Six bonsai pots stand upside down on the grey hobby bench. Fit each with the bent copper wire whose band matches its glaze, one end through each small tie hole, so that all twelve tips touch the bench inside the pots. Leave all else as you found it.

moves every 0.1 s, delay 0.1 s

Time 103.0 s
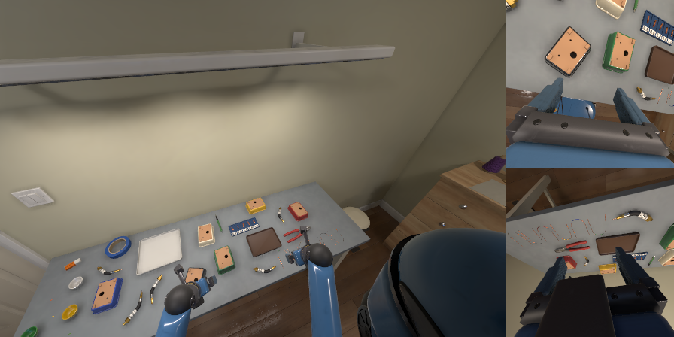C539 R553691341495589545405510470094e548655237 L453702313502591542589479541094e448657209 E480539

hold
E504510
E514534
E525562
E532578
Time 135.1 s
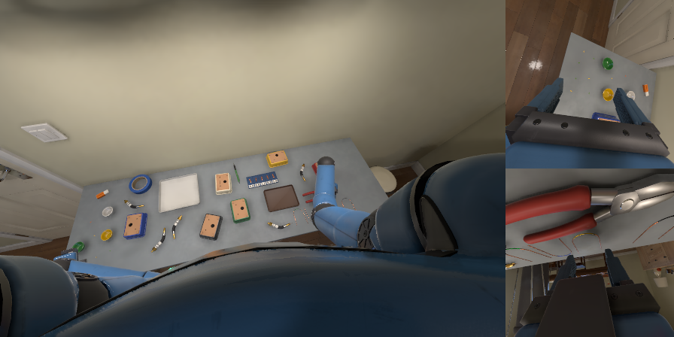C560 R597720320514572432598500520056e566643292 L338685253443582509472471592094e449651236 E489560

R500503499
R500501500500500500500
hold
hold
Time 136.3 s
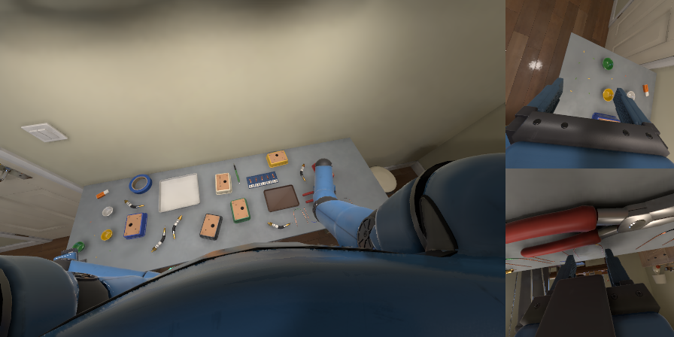C560 R597723320514571431598500520056e566642294 L338685253443582509472471592094e449651236 E489560

R499502500
R500501500
hold
hold
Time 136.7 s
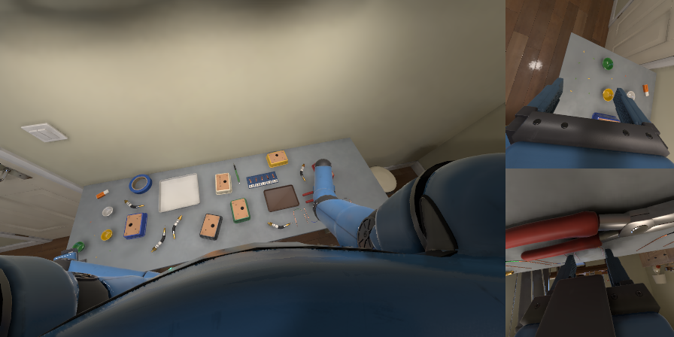C560 R597724320514571431598500520056e567642295 L338685253443582509472471592094e449651236 E489560

R500501500500500500492
hold
R500500500
hold
hold
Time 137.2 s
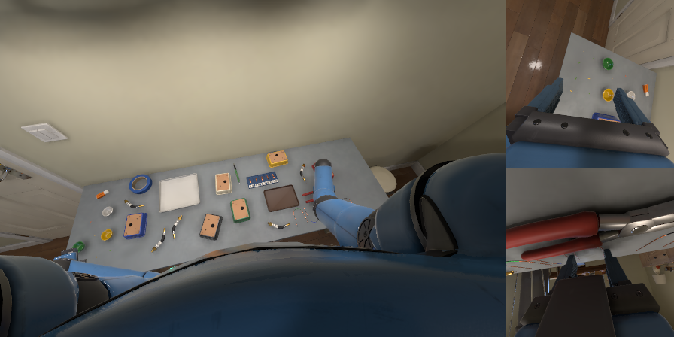C560 R597724320514571431598500520049e566642294 L338685253443582509472471592094e449651236 E489560

hold
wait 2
R500492500
R500485500501500500500
R500481499507499500500
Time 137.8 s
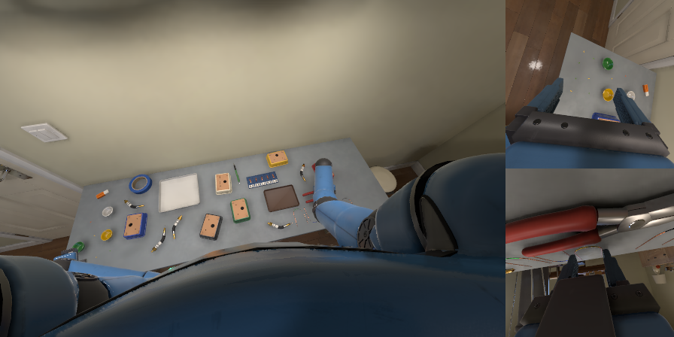C560 R597721320514571431598500520048e565643292 L338685253443582509472471592094e449651236 E489560

R500480498512498499500
R500477500516498498500
R500470507521498499500
R499464514524497499500
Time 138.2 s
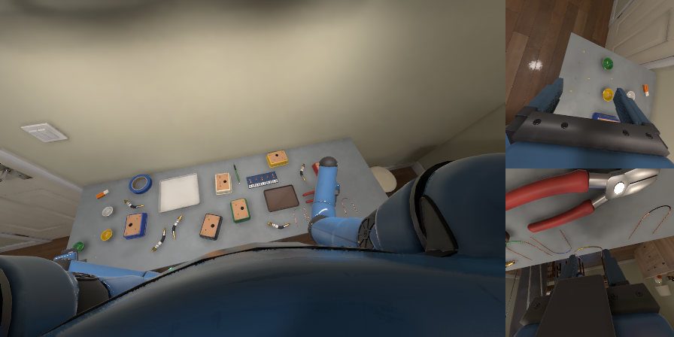C560 R597710321517586452597493522048e560649275 L338685253443582509472471592094e449651236 E489560

R498470521528497499500
R496480528532497500500
R494485531533496500500
R491485531534496500500
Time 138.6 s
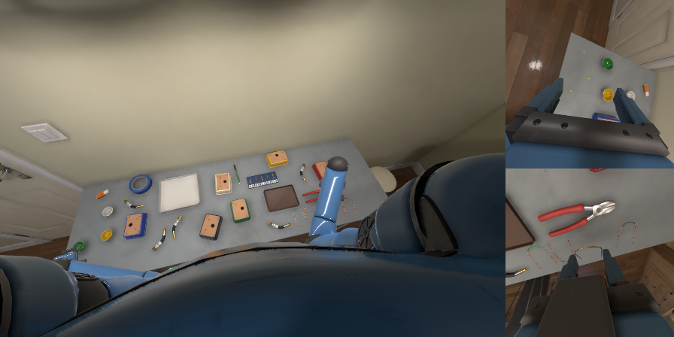C560 R595700332519598496596482522048e555651260 L338685253443582509472471592094e449651236 E489560

R485481535534496500500
R479476540533496502500
R469474541526497504500
R460474541519497506500
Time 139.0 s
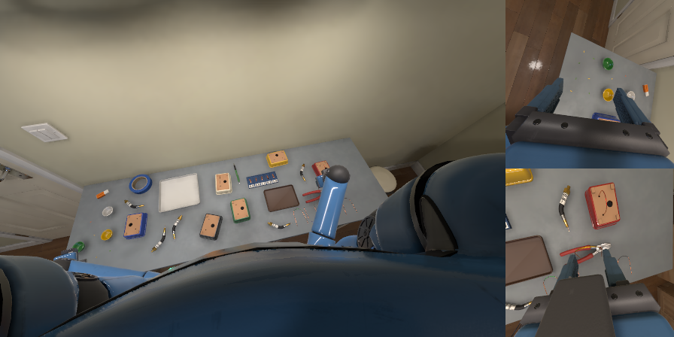C560 R585690348515590541596476517049e552651250 L338685253443582509472471592094e449651236 E489560

R454482541512497507500
R452491542508496508500
R453499544506496509500
R455505545505496510500
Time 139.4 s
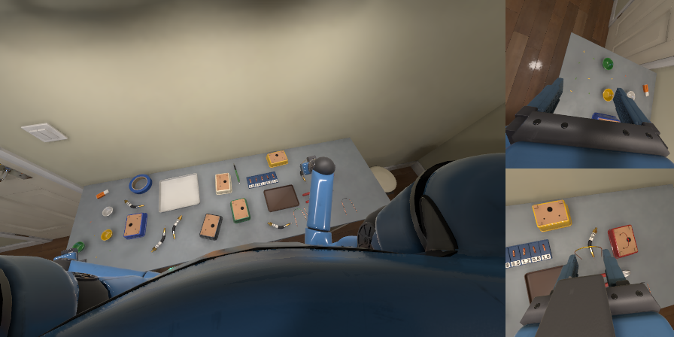C560 R565685366503584553597484519049e554651257 L338685253443582509472471592094e449651236 E489560

R456510546507496511500
R457513547510496511500
R461517543512496511500
R467522537511497509500
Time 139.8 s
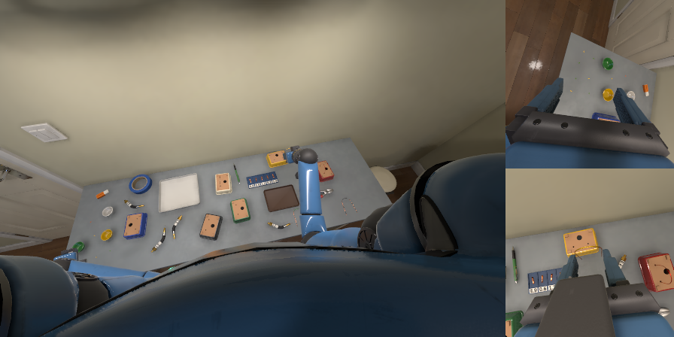C560 R547691386487576564597497523049e554650268 L338685253443582509472471592094e449651236 E489560

R480526522507498505500
R492528507503499502500
R499523500
R501514499
